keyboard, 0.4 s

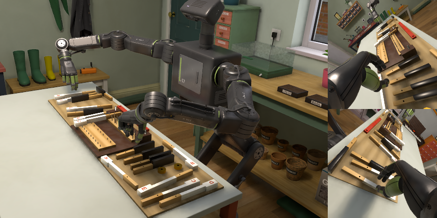R -450 610 1668, 0 100 0, 47 -1 -88, 15, tips 15 31 125, 24 62 126, 6 62 125, -10 41 66, -21 39 60. L -85 556 1043, -11 98 16, 62 19 -77, 30, tips 15 -24 124, 23 -69 125, 6 -69 125, -10 -40 66, -21 -39 60. Base. Camera 675, 1 40 92, 100 -4 0

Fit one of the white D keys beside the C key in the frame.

R> f6 w1 x1
